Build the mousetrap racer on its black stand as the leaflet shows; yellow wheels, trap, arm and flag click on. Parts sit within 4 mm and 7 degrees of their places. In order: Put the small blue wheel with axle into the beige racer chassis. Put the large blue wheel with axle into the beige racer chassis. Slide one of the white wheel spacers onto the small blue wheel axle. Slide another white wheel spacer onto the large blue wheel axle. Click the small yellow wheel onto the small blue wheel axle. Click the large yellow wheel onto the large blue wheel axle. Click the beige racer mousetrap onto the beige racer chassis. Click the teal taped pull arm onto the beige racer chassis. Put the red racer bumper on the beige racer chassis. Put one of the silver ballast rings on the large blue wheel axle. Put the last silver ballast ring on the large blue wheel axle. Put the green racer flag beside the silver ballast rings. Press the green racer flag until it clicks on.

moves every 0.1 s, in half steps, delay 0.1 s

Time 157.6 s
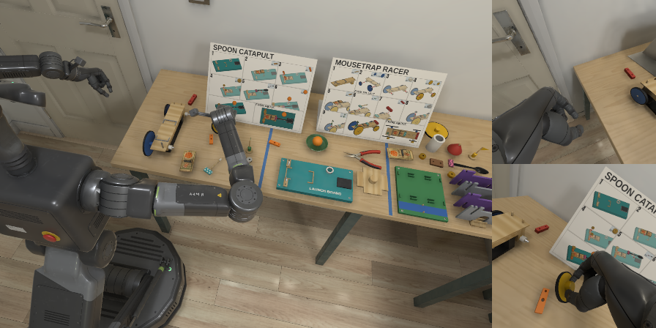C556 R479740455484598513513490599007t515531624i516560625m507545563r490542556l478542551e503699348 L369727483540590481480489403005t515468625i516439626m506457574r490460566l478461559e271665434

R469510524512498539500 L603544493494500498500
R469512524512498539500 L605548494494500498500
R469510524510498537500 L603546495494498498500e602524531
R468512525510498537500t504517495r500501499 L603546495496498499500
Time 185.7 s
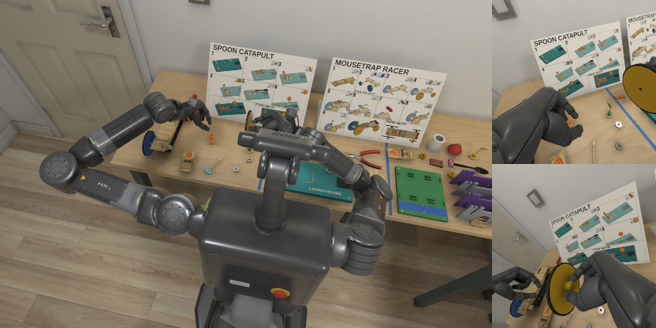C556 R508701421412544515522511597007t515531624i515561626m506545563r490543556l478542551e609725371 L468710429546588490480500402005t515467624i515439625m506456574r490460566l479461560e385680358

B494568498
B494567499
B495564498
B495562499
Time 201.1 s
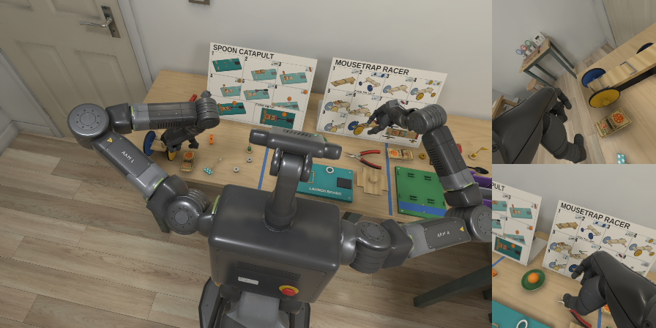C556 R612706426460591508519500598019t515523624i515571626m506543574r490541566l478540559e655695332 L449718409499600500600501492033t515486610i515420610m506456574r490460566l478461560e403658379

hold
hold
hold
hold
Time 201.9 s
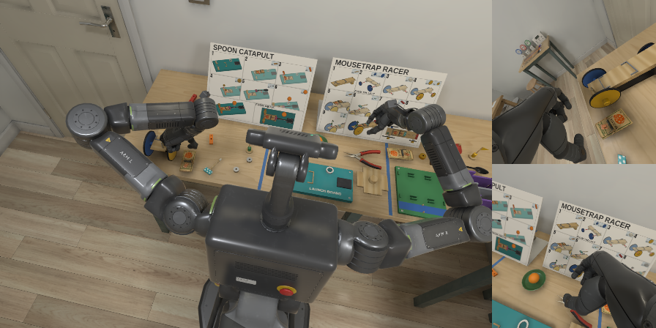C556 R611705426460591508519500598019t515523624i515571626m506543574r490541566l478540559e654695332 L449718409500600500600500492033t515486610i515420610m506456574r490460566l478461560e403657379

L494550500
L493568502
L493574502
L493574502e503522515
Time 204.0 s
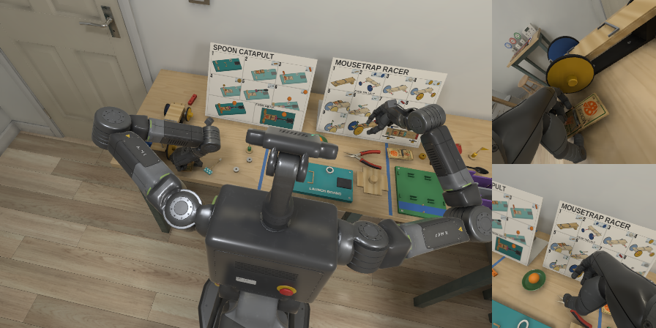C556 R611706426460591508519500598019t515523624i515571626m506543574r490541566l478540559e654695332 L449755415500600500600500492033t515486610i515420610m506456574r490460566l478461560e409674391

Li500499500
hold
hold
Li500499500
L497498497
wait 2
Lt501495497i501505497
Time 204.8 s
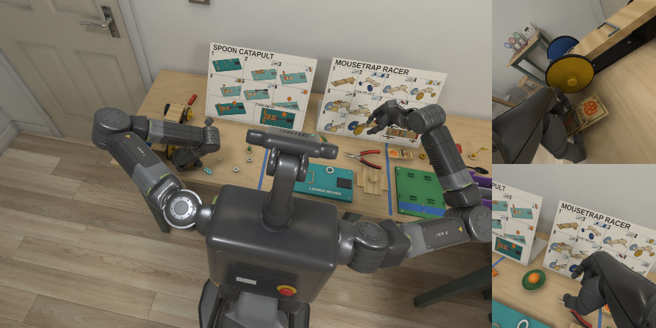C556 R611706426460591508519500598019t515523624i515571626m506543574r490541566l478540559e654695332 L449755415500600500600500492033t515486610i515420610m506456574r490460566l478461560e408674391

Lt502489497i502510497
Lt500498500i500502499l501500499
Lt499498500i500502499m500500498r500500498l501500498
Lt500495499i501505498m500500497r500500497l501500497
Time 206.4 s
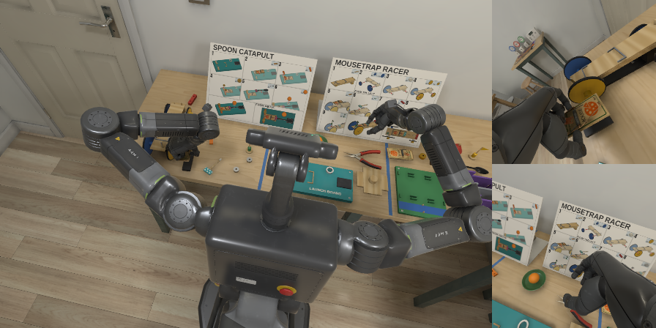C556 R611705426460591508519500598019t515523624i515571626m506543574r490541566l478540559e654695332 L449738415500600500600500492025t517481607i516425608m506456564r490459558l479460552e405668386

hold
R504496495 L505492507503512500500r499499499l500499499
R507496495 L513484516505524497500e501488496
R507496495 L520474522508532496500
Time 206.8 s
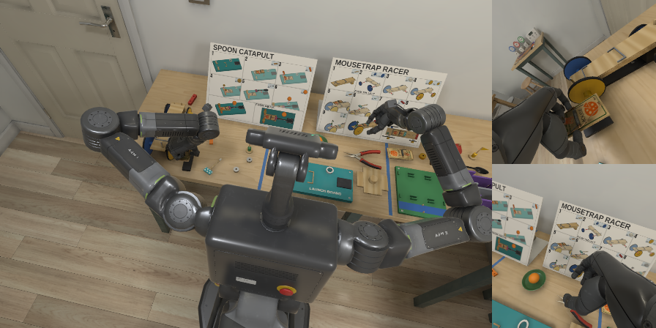C556 R611705425460591508519500598019t515523624i515571626m506543574r490541566l478540559e654695332 L449738416500600500599500490026t517481607i516425608m506455563r490459556l478459551e405668386

R503498497 L522472524509536495500
L522472526509540495500
L521472528509540495500
L521472528509538495500
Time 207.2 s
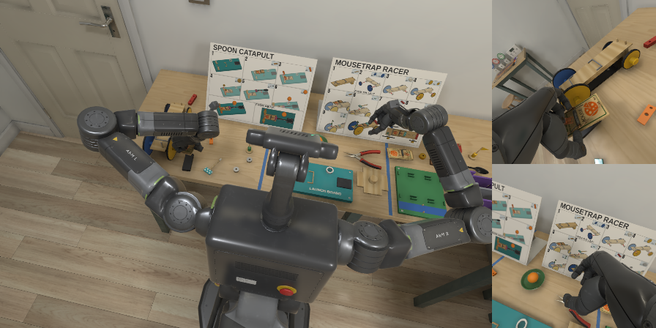C556 R613705425460591508519500598019t515523624i515571626m506543574r490541566l478540559e655695331 L453733421504600506594498466026t517481607i516425608m506455563r490458556l478458551e404666384

L522472526509538495500
L522472526508538494500
L521472528508540494500e481502476
L521472528508540494500e479502475
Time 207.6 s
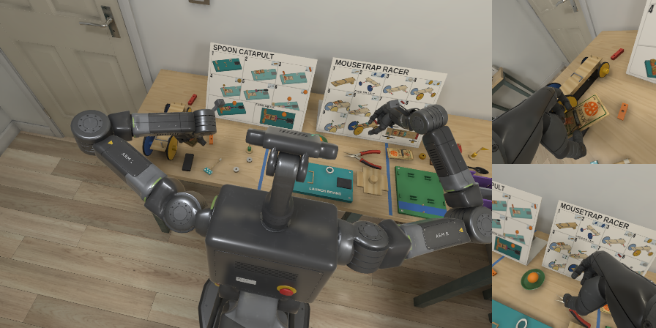C556 R613705425460591508519500598019t515523624i515571626m506543574r490541566l478540559e655695331 L458728427509599509582498442026t517481607i516425608m506455563r490458556l478458551e401667381

L521472528508540494500e479504475
L521472528506538492500
L521472528506538490500
L521474528505538491500
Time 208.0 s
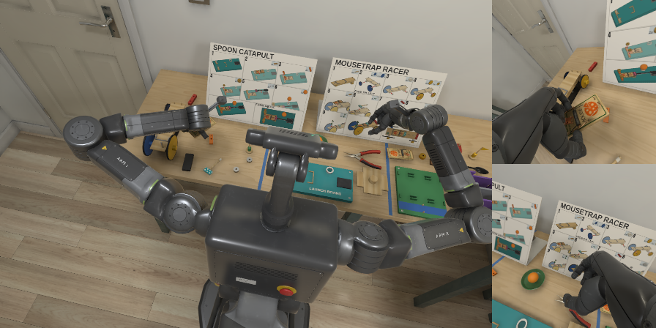C556 R612705425460591508519500598019t515523624i515571626m506543574r490541566l478540559e654695331 L462722433516598511563498422026t517481607i516425608m506455563r490458556l478458551e398667376

L521472528505540491500
L522472529505540491500
L521472528503538490500
L521472528503538490500
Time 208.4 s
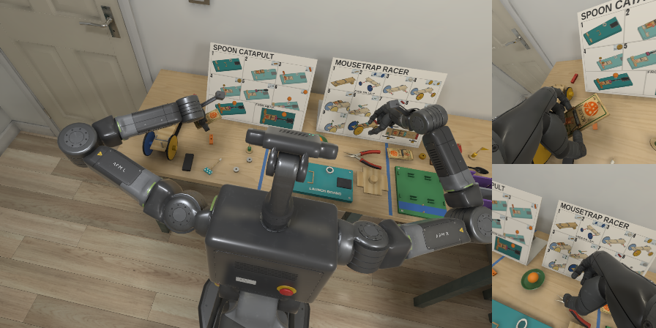C556 R612705425460591508519500598019t515523624i515571626m506543574r490541566l478540559e654695331 L467717439525597508540498408026t517481607i516425608m506455563r490458556l478458551e395670373

L520472530503538490500
L521474531503540490500
L522474529503540490500e505492504
L522472529503538490500
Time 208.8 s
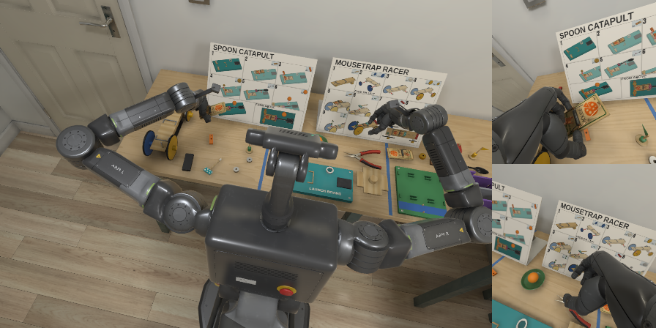C556 R612705425460591508519500598019t515523624i515571626m506543574r490541566l478540559e654695331 L471712445532595502514497401026t517481607i516425608m506455563r490458556l478458551e395670372

L521472528503536490500
L518474525503534490500
L516478521502528491500
L508486512501518496500
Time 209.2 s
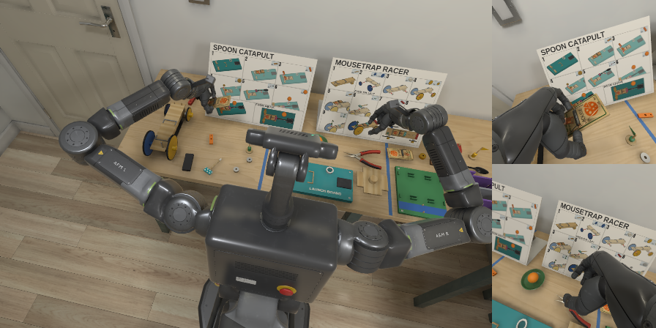C556 R612705425460591508519500598019t515523624i515571626m506543574r490541566l478540559e654695331 L476707451538592495488499401026t517481607i516425608m506455563r490458556l478458551e397669375

hold
hold
hold
hold
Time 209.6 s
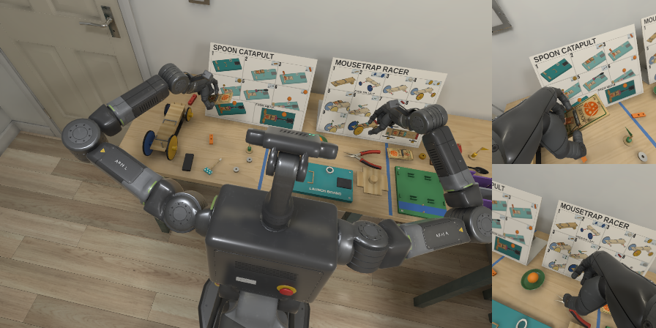C556 R612705425460591508519500598019t515523624i515571626m506543574r490541566l478540559e655695331 L477705452540591492480500402026t517481607i516425608m506455563r490458556l478458551e398669376

hold
R498498499
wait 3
B500504500
B500516499
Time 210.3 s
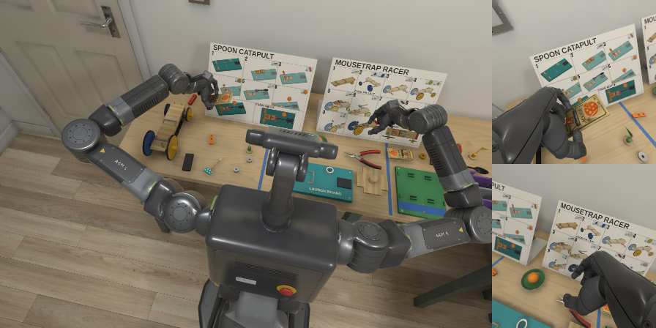C556 R612705425460591508519500598019t515523624i515571626m506543574r490541566l478540559e654695331 L477705452540591492480500402026t516481607i516425608m506455563r490458556l478458551e397669376

R497496497 B501530498
B501538497
B501533498
B500518499
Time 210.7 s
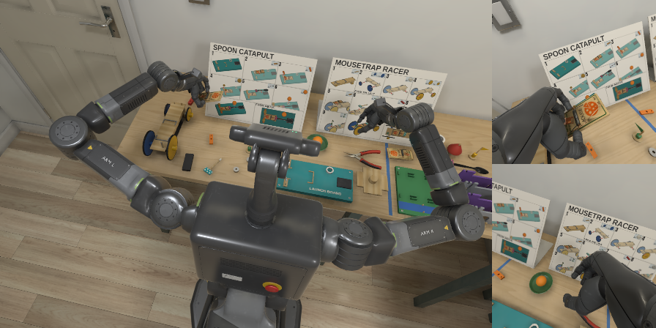C556 R601705427460591508520500598019t515523624i515571626m506543574r490541566l478540559e645695333 L466706455540591492480500402026t517481607i516425608m506455563r490458556l478458551e388669379

hold
hold
hold
hold
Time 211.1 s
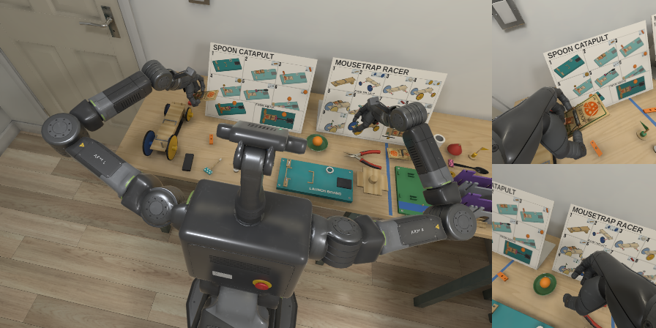C556 R600706427460591508520500598019t515523624i515571626m506543574r490541566l478540559e641695333 L465705455539592492479500402026t517481607i516425608m506455563r490458556l478458551e384668380

hold
hold
hold
hold
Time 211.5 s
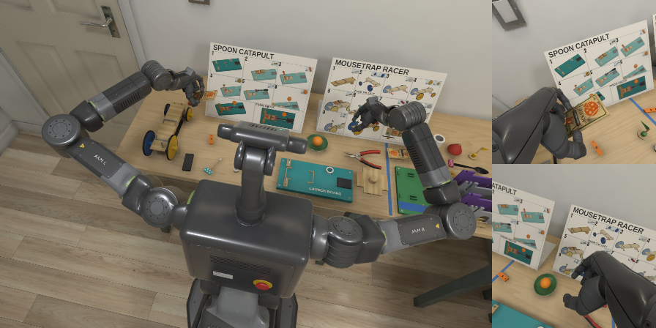C556 R599705428460591508520500598019t515523624i515571626m506543574r490541566l478540559e641695333 L464706456540591492480500402026t517481607i516425608m506455563r490458556l478458551e384669380

hold
hold
L494476498502510501500
L486454498502520504500
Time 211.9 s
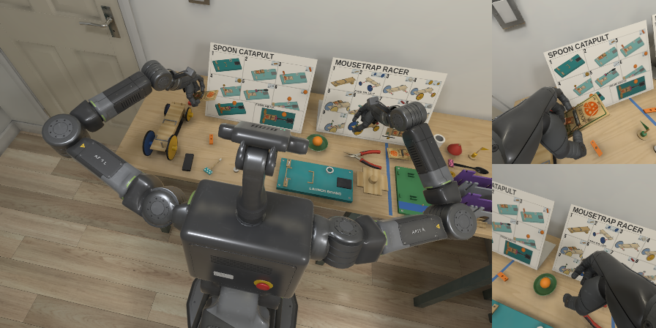C556 R599705428460591508520500598019t515523624i515571626m506543574r490541566l478540559e641695333 L464705456539591492479500402026t517481607i516425608m506455563r490458556l478458551e384669380

L481430497503530505500
L477420496504536508500
L468420494506542508500
L460432492506542508500
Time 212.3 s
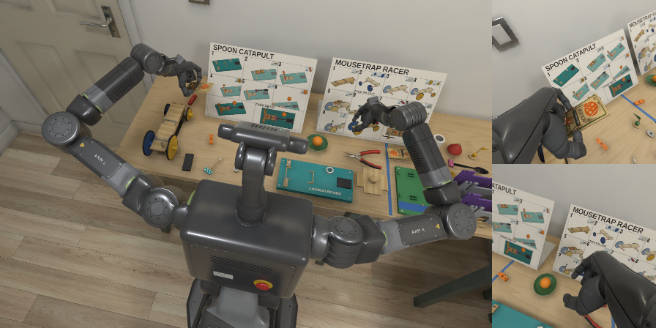C556 R599705428460591508520500598019t515523624i515571626m506543574r490541566l478540559e641695333 L460692455533593486459501409026t517481607i516425608m506455563r490458556l478458551e385667381

L448450490505542507500
L438466490505540507500e501492498
L428486489506540508500
L424498488508540506500
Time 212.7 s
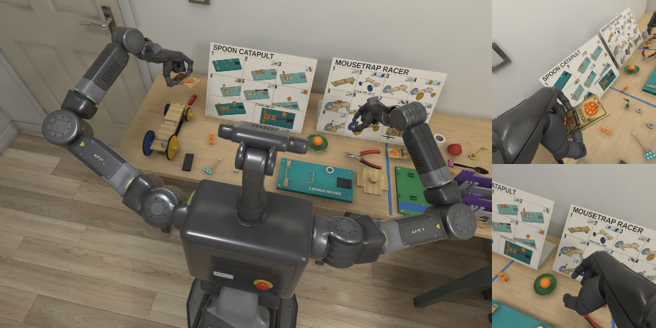C556 R599705428460591508520500598019t515523624i515571626m506543574r490541566l478540559e641695333 L449683454524595481435501424026t517481607i516425608m506455563r490458556l478458551e386665382

L431518489508540506500
L442534491509542505500
L461554493509542505500
L474568494510542503500
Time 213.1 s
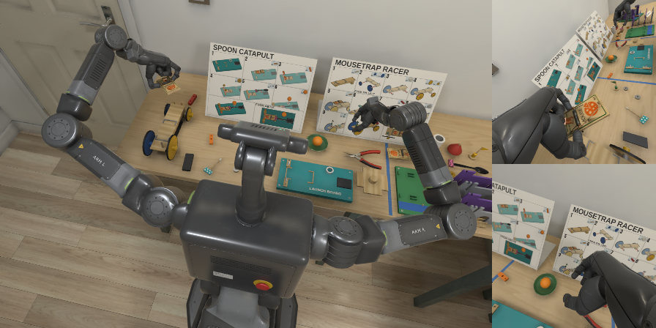C556 R599705428460591508520500598019t515523624i515571626m506543574r490541566l478540559e641695333 L436688452515597482417502445026t516481607i516425608m506455563r490458556l478458551e385667381

L484580494509540502500
L488584495509540502500
L490588497509540502500e504518511
L491586495512540502500e502514510
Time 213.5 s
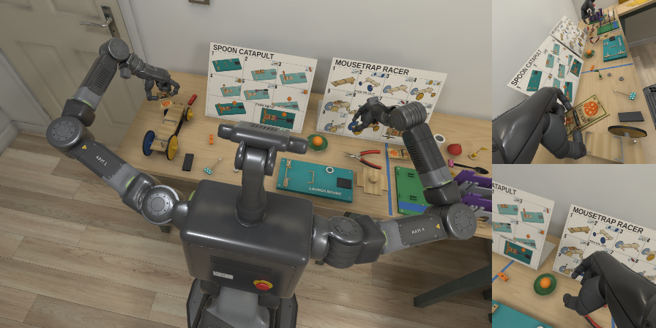C556 R599705428460591508520500598019t515523624i515571626m506543574r490541566l478540559e641695333 L432705451508598484405503470026t517481607i516425608m506455563r490458556l478458551e384673382

L491584495512540502500
L491588495512540502500
L491586495509540502500
L491584495509540502500
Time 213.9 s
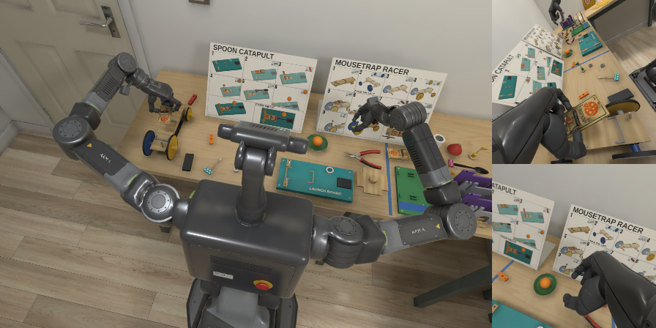C556 R599705428460591508520500598019t515523624i515571626m506543574r490541566l478540559e641695333 L430722451504599490400503498026t517481607i516425608m506455563r490458556l478458551e386676384

L493570496509534502500
L493552496507526501500
L495530496504514501500
hold
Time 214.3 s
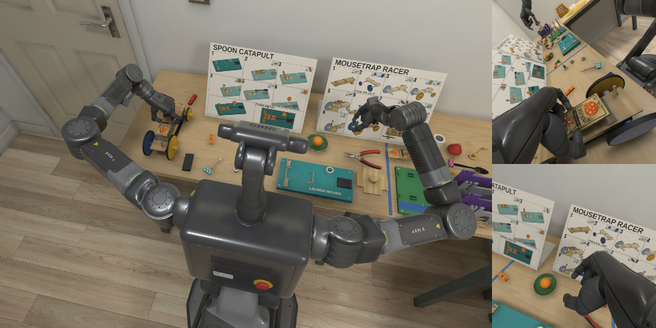C556 R599705428460591508520500598019t515523624i515571626m506543574r490541566l478540559e641695333 L428736451501600494402502519026t517481607i516425608m506455563r490458556l478458551e388681388

hold
L501496498500500500500
hold
L498502499
L497512497500498500500e498496496
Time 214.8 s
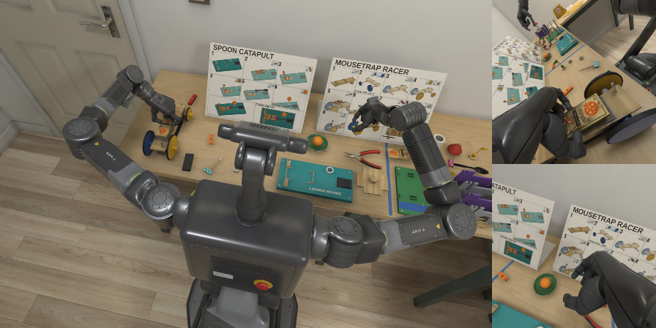C556 R599705428460591508520500598019t515523624i515571626m506543574r490541566l478540559e641695333 L428737451501600494402502520026t517481607i516425608m506455563r490458556l478458551e388681388

L497518497
L498514499502498501500
L500510497
L500508497
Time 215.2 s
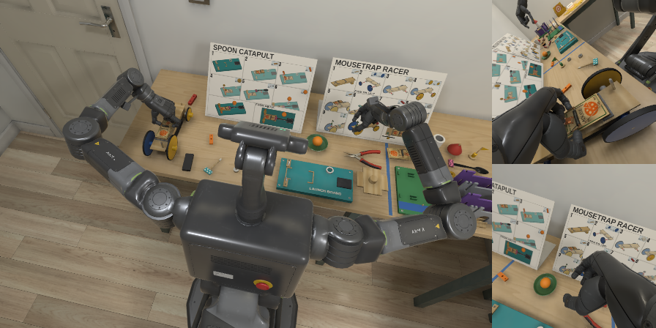C556 R599705428460591508520500598019t515523624i515571626m506543574r490541566l478540559e641695333 L428740451500600495402501519026t517481607i516425608m506455563r490458556l478458551e388681388

L500506497
hold
hold
Lt499494498i501507498r500499500
